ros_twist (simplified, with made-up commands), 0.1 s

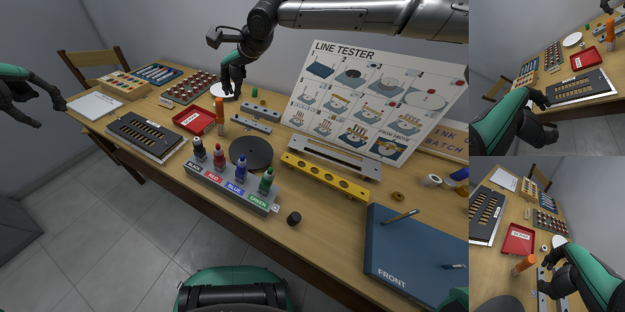R 624 -11 173, -2 -1 -100, 87 49 -2, 26, tips 15 26 124, 23 67 125, 6 68 125, -10 41 65, -22 39 59. L 485 425 205, 0 -1 -100, -98 19 0, 47, tips 15 -15 124, 23 -77 125, 6 -78 125, -10 -40 66, -21 -39 59. Base. Camera 166 -3 429, 63 -2 -78, -3 -100 1

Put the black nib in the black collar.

right_twist: {linear: {x: 0.161, y: -0.041, z: -0.166}, angular: {x: 0.02, y: -0.01, z: 0.41}}
right_gripper: {position: 0.026}
right_thumb: {thumb_x: 0.000, thumb_y: 0.000, thumb_z: 0.000}
right_index: {index_x: 0.000, index_y: 0.000, index_z: 0.000}
right_middle: {middle_x: 0.000, middle_y: 0.000, middle_z: 0.000}
right_ring: {ring_x: 0.000, ring_y: 0.000, ring_z: 0.000}
right_little: {little_x: 0.000, little_y: 0.000, little_z: 0.000}
left_twist: {linear: {x: 0.000, y: 0.000, z: 0.000}, angular: {x: 0.00, y: 0.00, z: 0.00}}
left_gripper: {position: 0.047}
left_thumb: {thumb_x: 0.000, thumb_y: 0.000, thumb_z: 0.000}
left_index: {index_x: 0.000, index_y: 0.000, index_z: 0.000}
left_middle: {middle_x: 0.000, middle_y: 0.000, middle_z: 0.000}
left_ring: {ring_x: 0.000, ring_y: 0.000, ring_z: 0.000}
left_little: {little_x: 0.000, little_y: 0.000, little_z: 0.000}
cmd_vel: {linear: {x: 0.000, y: 0.000}, angular: {z: 0.00}}
